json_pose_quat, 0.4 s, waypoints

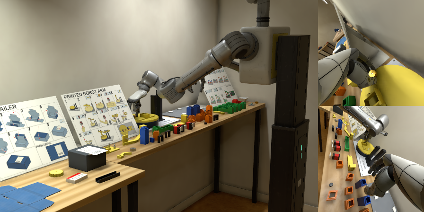R 527 -157 192, 0 0 -100, 67 75 0, 43, tips 14 21 134, 26 80 135, 7 80 135, -11 43 71. L 703 241 87, 0 0 -100, -17 -99 0, 20, tips 15 -32 134, 26 -68 135, 7 -69 135, -11 -47 61. Base. Camera -759 2057 604, 57 -80 -20, -82 -58 0
{"right": {"position": [0.527, -0.157, 0.192], "rotation": [0.001, -0.357, -0.934, 0.001], "gripper": 0.043, "thumb": [0.014, 0.021, 0.134], "index": [0.026, 0.080, 0.135], "middle": [0.007, 0.080, 0.135], "ring": [-0.011, 0.043, 0.071]}, "left": {"position": [0.703, 0.241, 0.087], "rotation": [0.000, -0.996, 0.086, -0.002], "gripper": 0.020, "thumb": [0.015, -0.032, 0.134], "index": [0.026, -0.068, 0.135], "middle": [0.007, -0.069, 0.135], "ring": [-0.011, -0.047, 0.061]}, "base": [0.000, 0.000, 0.000]}

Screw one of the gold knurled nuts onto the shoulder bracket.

{"right": {"middle": [0.007, 0.081, 0.135]}, "left": {"position": [0.704, 0.242, 0.087], "rotation": [0.001, -0.955, 0.295, -0.001], "gripper": 0.024, "thumb": [0.015, -0.030, 0.134], "index": [0.026, -0.070, 0.135], "middle": [0.007, -0.070, 0.135], "ring": [-0.011, -0.047, 0.060]}}
